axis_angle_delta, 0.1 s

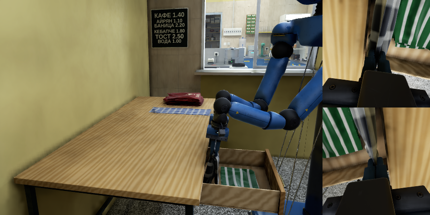R 559 -35 857, 13 -6 -99, 90 -42 14, 6. L 639 141 858, 11 -6 -99, -90 42 -13, 10. Base. Camera 1085 1190 1359, -18 -95 -25, -98 19 -2

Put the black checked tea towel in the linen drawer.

right position: -0.1 0.0 -0.8; rotation: 0.53 0.85 0.05 2.1; gripper: 0.4
left position: 0.0 0.0 -0.8; rotation: 0.66 0.75 0.01 1.6; gripper: 0.5
base: 0.0 0.0 0.0
